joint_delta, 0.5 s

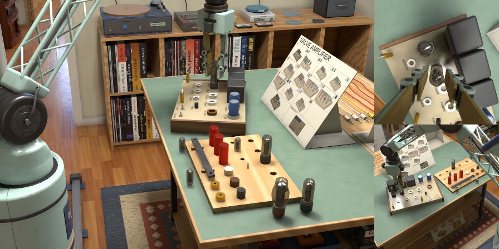R joints -34 38 89 0 53 -10, 729 466 137, 0 0 -100, 69 -72 0, 40. Torso joints 32. Camera 233 -1270 809, 19 87 -45, 98 -22 0

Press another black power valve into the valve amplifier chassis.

R502474471500555498500
